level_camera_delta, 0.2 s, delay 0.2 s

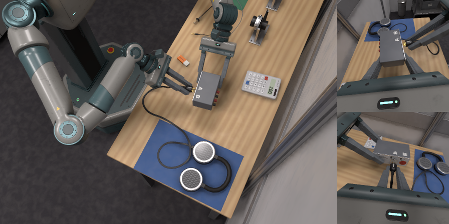R -13 1096 547, 73 64 -25, -32 0 -95, 23. L 76 1097 572, -23 68 -69, -95 0 31, 75. Camera 1213, -7 92 38, 100 8 0

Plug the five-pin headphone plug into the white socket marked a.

R502500498500499500477 L500498500499500500490
